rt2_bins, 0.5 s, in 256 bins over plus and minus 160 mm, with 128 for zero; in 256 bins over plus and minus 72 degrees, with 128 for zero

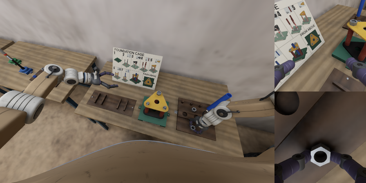R 227 -421 16, 0 0 -100, -94 -35 0, 24, tips 0 -20 145, 0 20 145. L 521 107 252, 25 -83 -50, -96 -28 0, 83, tips 0 50 146, 0 -50 146. Base. Head -5 57. Camera 85 -7 774, 54 -5 -84, -9 -100 0

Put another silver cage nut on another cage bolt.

0 130 131 148 128 128 131 237 128 126 130 128 130 131 128 128 128 128 128 128 87 128 128 128 128 128 128 128 128 128 128 128
